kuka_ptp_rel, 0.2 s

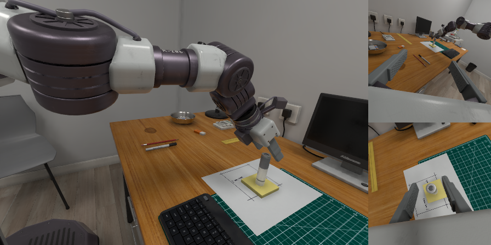R joints 68 45 -59 55 -47 -24 -95, 758 -442 120, 67 -8 -74, -12 -99 0, 56. L joints 2 79 -61 142 27 2 -139, 370 144 206, 65 -76 -8, -76 -65 5, 104. Torso joints 667. Camera 346 -697 348, 45 83 -34, 89 -46 4

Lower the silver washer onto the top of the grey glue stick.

R: PTP_REL {A1 0.68, A2 1.89, A3 0.99, A4 4.31, A5 -3.15, A6 -1.65, A7 2.72}
